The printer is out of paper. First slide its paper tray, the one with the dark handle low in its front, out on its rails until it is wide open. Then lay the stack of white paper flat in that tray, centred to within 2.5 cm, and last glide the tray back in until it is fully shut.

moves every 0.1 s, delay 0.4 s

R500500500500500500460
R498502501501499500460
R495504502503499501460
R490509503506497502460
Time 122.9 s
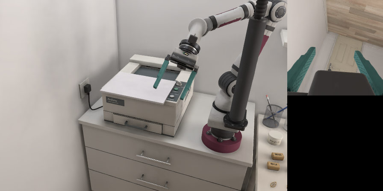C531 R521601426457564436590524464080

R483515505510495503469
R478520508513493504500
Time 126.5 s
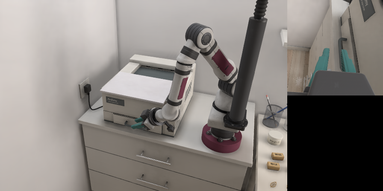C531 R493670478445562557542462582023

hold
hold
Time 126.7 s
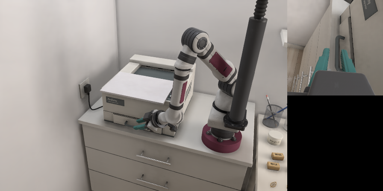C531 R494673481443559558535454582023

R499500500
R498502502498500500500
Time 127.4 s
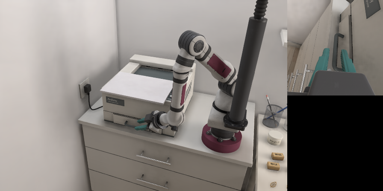C531 R495675483443558557531451581023

R497511506495499502500
R498506503497499501485
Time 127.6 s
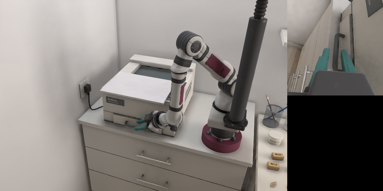C531 R494677485441559555532455583023

R499502499
R498501495
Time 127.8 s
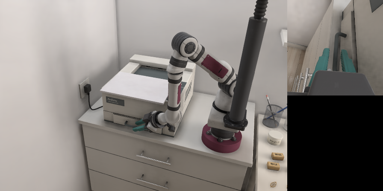C531 R492681487440562551533461586023

R494500484498500501500
R489501473496500501500
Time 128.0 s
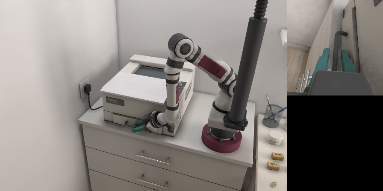C531 R492683489439563549534465587023

R485501462495500502497
R482501454494500503497
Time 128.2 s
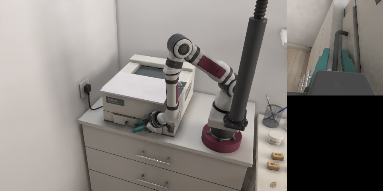C531 R491684489439563548534466588015

R481501450493500503497
R480501448493500503500
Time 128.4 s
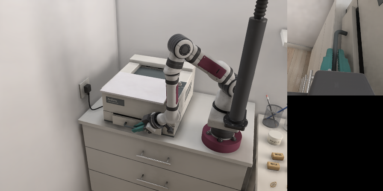C531 R490684486438563547533467588010

R480501448493500504497
R480501449493500504500
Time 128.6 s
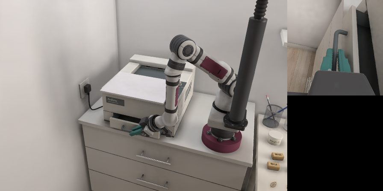C531 R487684479438564545534470589010

R481500449493500504500
R480500448493500504500
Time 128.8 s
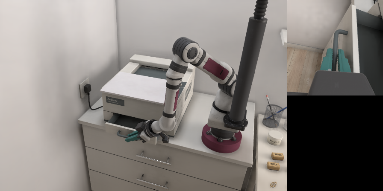C531 R483684468437566542534475591010

R480500448493500504500
R481500449493500503500
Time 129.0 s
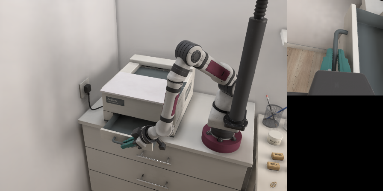C531 R479684457436566539535480592010

R482500453494500503500
R484500457494500504500
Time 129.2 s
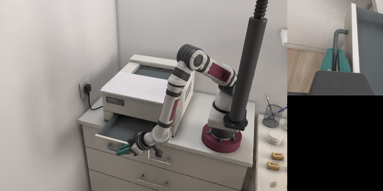C531 R475684447435567536535484592010

R488500468495500503497
R492500479496501502500
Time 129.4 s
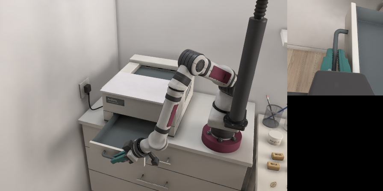C531 R471684436434567533535489593010

R495500488
R498500494499500502497
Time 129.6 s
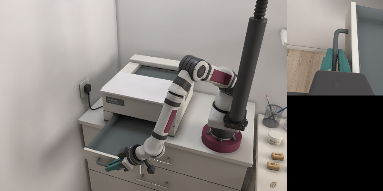C531 R467684426433568530535493593010

R499500498
hold
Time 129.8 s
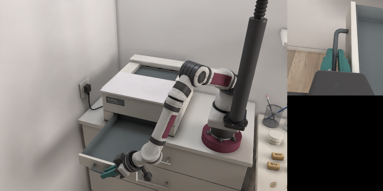C531 R464684418432568528535497594010

hold
hold
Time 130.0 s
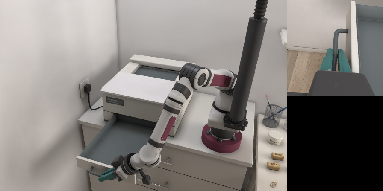C531 R463684416432568527536499593010

hold
R500500500500500500500
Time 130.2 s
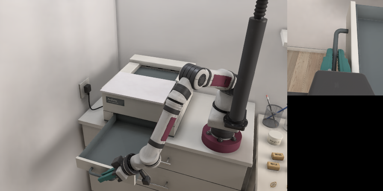C531 R463684415431567526535499594010

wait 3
R500500500500500500508
R500500499500501501500
R499500498
hold
R500499500
R501496499
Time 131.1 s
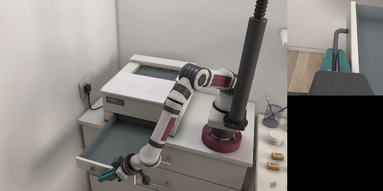C531 R463684415431567526535499594010

R503491498500500499500
R505484497501501498500
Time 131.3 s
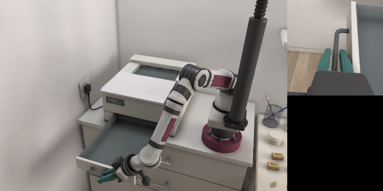C531 R463684415431567527536499593018

R508478498502502497500
R510473500503502496500
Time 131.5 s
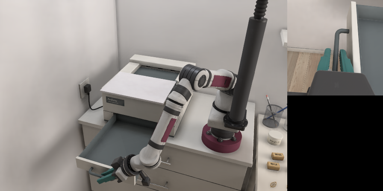C531 R463684415431567527536500593018

R512472505504502494518
R512476513506504492500
